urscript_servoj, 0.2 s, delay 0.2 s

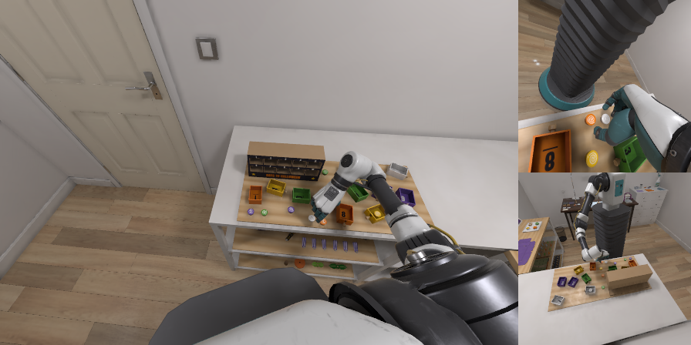R joints 6 42 69 -109 103 53, 311 -359 60, 0 0 -100, -40 92 0, 24, tips 15 20 124, 15 74 125, 7 43 74, -10 40 66, -21 39 60. Torso joints 449. Base. Camera 62 -30 745, 59 -19 -78, -31 -95 0
servoj([0.1122, 0.7317, 1.1973, -1.8999, 1.8048, 0.9277])
rq_move(192)
set_thumb([0.015, 0.020, 0.124])
set_index([0.015, 0.074, 0.125])
set_middle([0.007, 0.043, 0.074])
set_ring([-0.010, 0.040, 0.066])
set_little([-0.021, 0.039, 0.060])
set_torso([0.449])
set_base([0.000, 0.000, 0.0000])

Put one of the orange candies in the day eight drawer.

servoj([0.1059, 0.7176, 1.1599, -1.9305, 1.7969, 0.8554])
set_little([-0.021, 0.040, 0.060])
set_base([0.000, 0.000, 0.0001])
